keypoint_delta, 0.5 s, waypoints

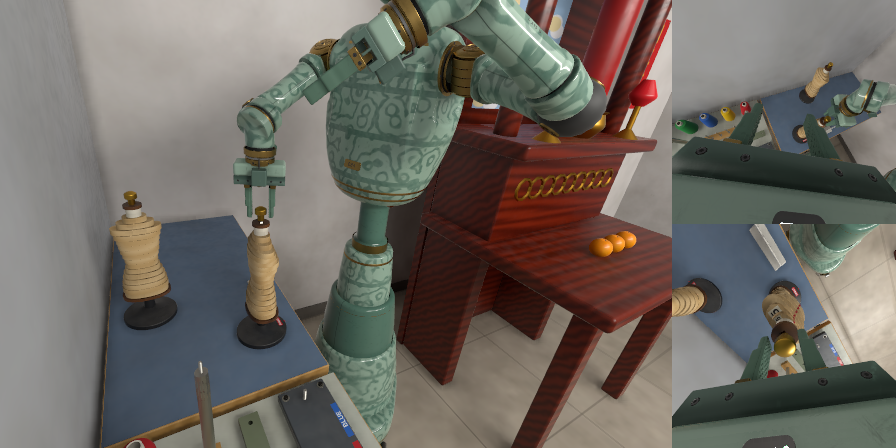R -152 323 741, 0 100 1, 99 0 13, 38. L -23 32 503, -76 64 5, 6 -1 100, 58. Base. Camera 1485, 3 42 91, 100 -8 0

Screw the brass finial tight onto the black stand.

R499500499514500502488500499 L500500500 B499500500
